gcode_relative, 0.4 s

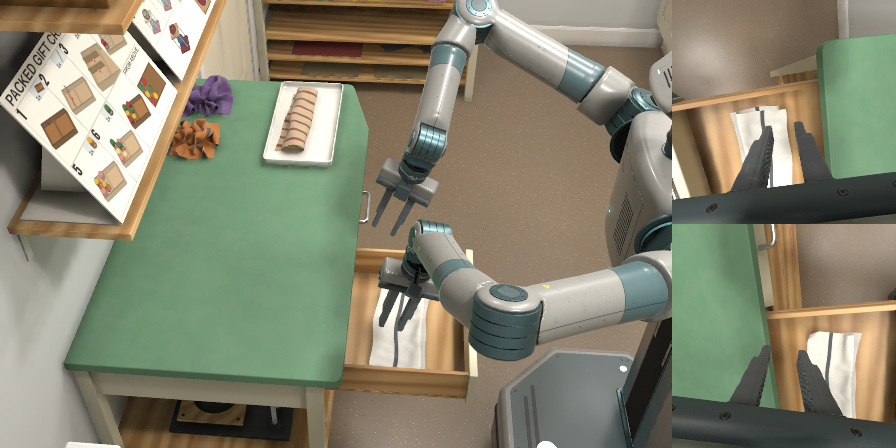R 620 -97 887, 32 1 -95, -92 26 -31, 37. L 593 174 861, 25 0 -97, 97 0 25, 30. Base. Camera 587 1282 2195, 8 -72 -69, -100 -9 -2

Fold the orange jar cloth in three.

T1 G91 G1 X30.7 Y-17.0 Z16.0 A5.6 B-1.7 C-13.7 S36.8
